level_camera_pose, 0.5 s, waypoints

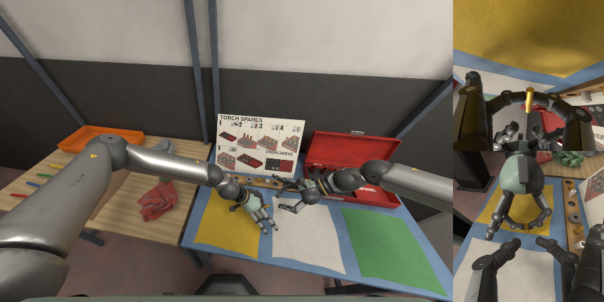R 216 569 286, -74 67 3, -2 -7 100, 24, tips 0 -22 145, 23 100 131, 0 20 146, -23 101 130. L 161 628 280, 66 75 3, -8 3 100, 8, tips 0 16 129, 23 -86 142, 0 -10 130, -23 -86 142. Base. Head 0 45. Camera 671, 0 71 70, 100 0 0
R554642321426567503498493600024t500500500i500500500m500500500r500500500 L540657320566575503492503600008t500500500i500500500m500500500r500500500 B500500500 E500500

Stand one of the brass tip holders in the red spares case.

R545650321425566504498492600024i500503497m500501500r500502499 L540657320566575503492503600000t500496499i500498499m500506497r500499499
